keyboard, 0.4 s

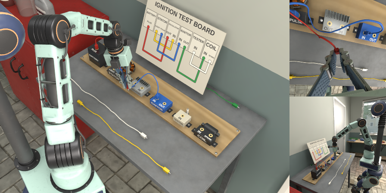R -73 1005 997, 20 98 -5, 94 -21 -25, 12. Base. Camera 1123, 0 74 68, 100 0 0

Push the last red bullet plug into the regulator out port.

> w23 i14 e7 l2 x12
